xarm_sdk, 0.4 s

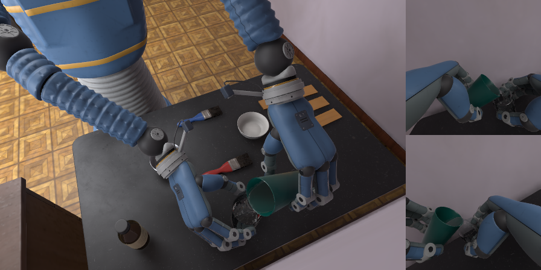R 967 240 74, 41 78 -47, 88 -47 0, 71, tips 27 25 198, 37 121 199, 7 122 200, -22 117 193. L 965 340 150, 25 -14 -96, -96 -14 -23, 69, tips 27 -26 198, 37 -121 200, 7 -120 200, -22 -115 193. Camera 1093 90 722, -52 19 -83, 39 92 -4
right.set_servo_cartesian([966.6, 239.9, 74.3, -180.0, -61.7, 62.2])
right.set_gripper_position(393)
right.move_thumb(26.7, 24.5, 197.7)
right.move_index(36.8, 121.0, 199.4)
right.move_middle(7.1, 121.9, 199.7)
right.move_ring(-21.8, 116.7, 193.2)
left.set_servo_cartesian([964.7, 340.4, 150.1, -166.3, -9.7, -84.4])
left.set_gripper_position(380)
left.move_thumb(26.6, -25.7, 197.9)
left.move_index(36.5, -120.6, 199.8)
left.move_middle(6.9, -120.0, 199.5)
left.move_ring(-21.7, -115.4, 193.4)

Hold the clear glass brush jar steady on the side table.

right.set_servo_cartesian([966.6, 239.6, 74.1, -179.8, -61.7, 62.0])
right.set_gripper_position(312)
right.move_thumb(27.2, 46.9, 194.5)
right.move_index(36.6, 108.7, 197.5)
right.move_middle(7.3, 113.8, 197.4)
right.move_ring(-21.7, 115.3, 192.8)
left.set_servo_cartesian([964.6, 338.7, 153.0, -166.3, -7.2, -84.6])
left.set_gripper_position(299)
left.move_thumb(28.1, -48.9, 194.8)
left.move_index(36.6, -108.4, 197.2)
left.move_middle(7.2, -112.0, 197.6)
left.move_ring(-21.5, -113.8, 192.7)
